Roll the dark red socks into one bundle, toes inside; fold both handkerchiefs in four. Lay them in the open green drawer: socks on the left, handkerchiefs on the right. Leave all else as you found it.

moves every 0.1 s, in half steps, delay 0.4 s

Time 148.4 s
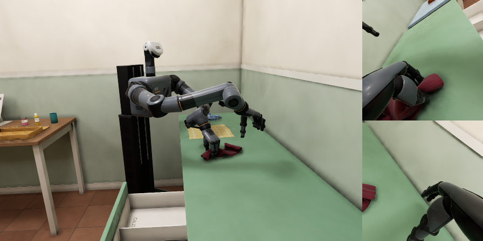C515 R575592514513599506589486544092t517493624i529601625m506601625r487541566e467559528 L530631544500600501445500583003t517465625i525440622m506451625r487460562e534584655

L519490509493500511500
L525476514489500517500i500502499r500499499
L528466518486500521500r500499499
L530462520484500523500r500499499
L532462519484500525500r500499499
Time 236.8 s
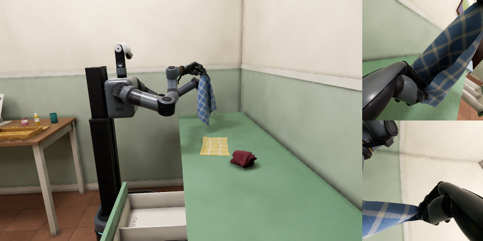C515 R533532653592535483536443574000t516540624i524550625m506546624r486543556e474566563 L532583670456554428414497551000t517462624i524447626m506450625r486457556e452590741

R479508488513508531500 L473472538527492490500
R479512488513508533500 L473470536525492492500
R479516488513508533500 L473470534525490492500
R479518490511510531500 L472472530527490492500
R479522492511510531500 L474474530527490490500
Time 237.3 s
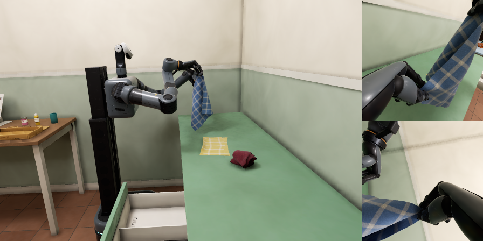C515 R527533649576562481557449565000t516540624i524551625m506547625r486543556e476564566 L525576682468574441409494541000t517462624i524447626m506450625r486457556e445583753

R479526494513508531500e501502508 L474474528525490490500
R479530494513508531500e499492492 L474476526525490492500
R479532494511510531500e499492488 L474476524525492492500
R479534494511510531500e497498486 L474476524527492492500
R480536496513508531500e495498484 L474474524527490490500
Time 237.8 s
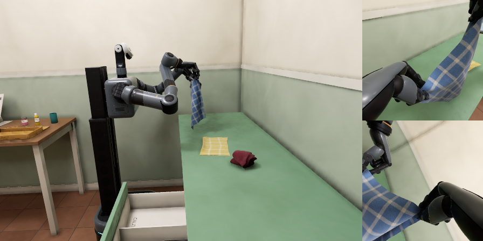C515 R520539646552584484576463554000t516541624i524551625m506547625r486543556e478566572 L518569692481589459405493530000t517462624i524447626m506450625r486457556e440574761

R480538498513508531500e492504479 L474476524525490490500
R482536495510508529500e492500481 L476478522523490492500
R486532495510508525500e492496477 L480482520522492494500
R488526497508506519500e492494475 L483486515518494495500
R492516499505504514500e495490482 L489488511512496495500
